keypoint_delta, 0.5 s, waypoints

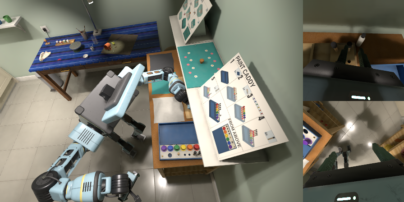R -213 893 35, 0 100 0, -49 0 -87, 110. L 258 1012 556, 75 65 -12, -18 2 -98, 32. Base. Camera 1127, -10 84 53, 99 12 0

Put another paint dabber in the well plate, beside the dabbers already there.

L506501512502500503500499503 B500500500
